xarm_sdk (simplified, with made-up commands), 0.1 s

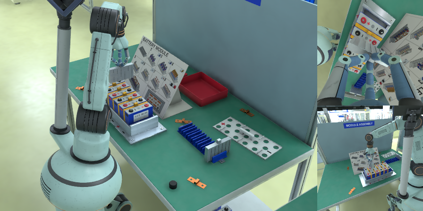R 263 338 255, 0 0 -100, 100 0 0, 8, tips 0 -11 144, 11 6 144, -11 6 145. Base. Camera -502 -1191 1153, 45 70 -56, 84 -54 0
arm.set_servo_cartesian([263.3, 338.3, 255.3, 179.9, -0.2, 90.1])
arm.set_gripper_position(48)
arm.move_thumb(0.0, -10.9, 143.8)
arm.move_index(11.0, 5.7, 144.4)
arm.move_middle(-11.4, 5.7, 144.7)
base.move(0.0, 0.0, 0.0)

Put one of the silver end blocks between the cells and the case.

arm.set_servo_cartesian([248.7, 389.6, 248.3, 180.1, -0.8, 90.2])
arm.set_gripper_position(0)
arm.move_thumb(0.0, -3.6, 139.2)
arm.move_index(-5.9, 0.6, 134.5)
arm.move_middle(5.5, 0.5, 134.7)
base.move(0.0, 0.2, 0.0)
